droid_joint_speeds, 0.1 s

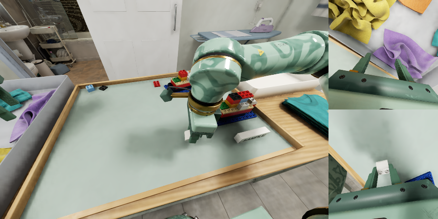R joints 123 44 -92 137 -108 107 -13, 372 -148 56, 0 0 -100, 95 -32 0, 30. L joints 121 58 -87 87 146 -133 13, 560 377 115, 0 0 -100, 91 41 0, 69. Torso joints 180. Base. Head -14 46. Camera 219 -20 352, 67 -17 -72, -25 -97 0

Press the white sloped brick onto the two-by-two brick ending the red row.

[0.09, 0.24, -0.08, -0.71, -0.14, 0.29, 0.57, 0.81, 0.00, 0.02, 0.00, 0.01, 0.00, 0.00, 0.00, 0.38, 0.000, 0.000, 0.000, 0.00, 0.00, 0.00]
